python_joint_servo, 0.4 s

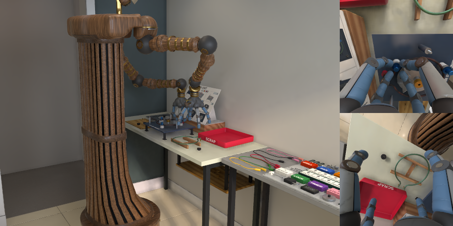R joints 77 95 -136 135 57 -56 1, 378 -387 179, 0 0 -100, 42 91 0, 195, tips 0 -109 179, 110 0 179, 0 110 179, -110 0 179. L joints 23 45 -92 99 45 -95 113, 528 -66 114, 0 0 -100, -78 -63 0, 31, tips 0 25 179, 26 0 179, 0 -25 179, -25 0 179. Torso joints 551. Base. Camera -1232 -2185 789, 60 77 -22, 79 -61 0
right.servo_j([1.342, 1.651, -2.369, 2.352, 1.000, -0.975, 0.019])
right.gripper.move(0.195)
right.move_thumb(0.000, -0.109, 0.179)
right.move_index(0.110, 0.000, 0.179)
right.move_middle(0.000, 0.110, 0.179)
right.move_ring(-0.110, 0.000, 0.179)
left.servo_j([0.404, 0.779, -1.598, 1.729, 0.780, -1.664, 1.977])
left.gripper.move(0.031)
left.move_thumb(0.000, 0.025, 0.179)
left.move_index(0.026, 0.000, 0.179)
left.move_middle(0.000, -0.025, 0.179)
left.move_ring(-0.025, 0.000, 0.179)
torso.move(0.551)
base.move(0.000, 0.000, 0.000)

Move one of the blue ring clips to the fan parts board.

right.move_thumb(0.000, -0.110, 0.179)
left.servo_j([0.406, 0.776, -1.601, 1.725, 0.774, -1.658, 1.973])
left.move_thumb(0.000, 0.026, 0.179)
left.move_middle(0.000, -0.026, 0.179)
left.move_ring(-0.026, 0.000, 0.179)
